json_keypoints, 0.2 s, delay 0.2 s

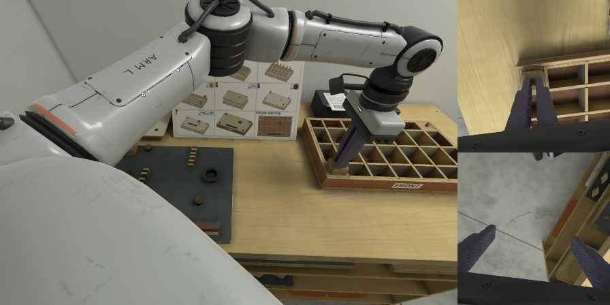R 335 -367 161, 0 0 -100, 53 85 0, 128. L 569 63 91, 0 0 -100, 77 64 1, 8. Base. Head 41 46. Camera 130 53 467, 52 46 -72, 66 -75 0
{"right": {"points": [334.5, -367.2, 281.3, 295.4, -429.7, 161.2, 374.3, -304.4, 161.5]}, "left": {"points": [569.1, 62.6, 211.0, 580.4, 72.3, 91.1, 558.6, 54.1, 91.0]}, "base": [0.0, 0.0, 0.000], "head": [0.722, 0.803]}

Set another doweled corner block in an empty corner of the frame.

{"right": {"points": [334.5, -367.5, 281.3, 295.4, -429.9, 161.0, 374.3, -304.7, 161.5]}, "left": {"points": [569.3, 61.8, 200.0, 576.8, 68.7, 80.0, 561.4, 55.9, 80.0]}}
